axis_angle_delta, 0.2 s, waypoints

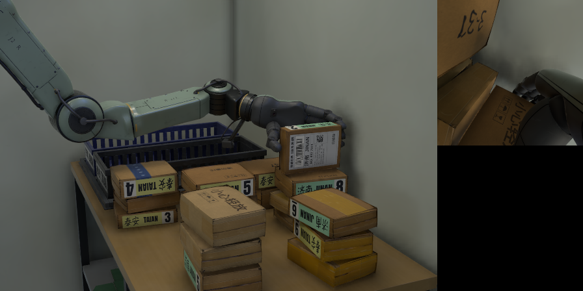R 738 -240 173, -12 -97 -23, 99 -12 -1, 115, tips 20 -21 142, 27 134 145, 5 131 148, -16 131 143. Base. Camera -22 -1221 521, 46 84 -27, 88 -48 -1

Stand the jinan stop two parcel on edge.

position: 0.0 0.0 0.2; rotation: -0.95 -0.30 0.10 0.3; thumb: -0.2 -0.1 0.0; index: 0.0 0.0 -0.1; middle: 0.0 0.1 -0.1; ring: 0.0 0.0 -0.1
base: 0.0 0.0 0.0
